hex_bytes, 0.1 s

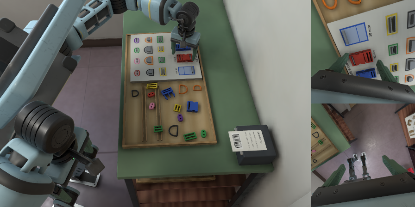R -191 596 225, 0 100 0, -27 0 -96, 110. L 106 852 856, -1 100 0, -91 -1 42, 83. Base. Camera 907, -2 82 57, 100 2 0

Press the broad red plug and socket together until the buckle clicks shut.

8008008008008008000007FB7EB80F80C7F86813F1800800800
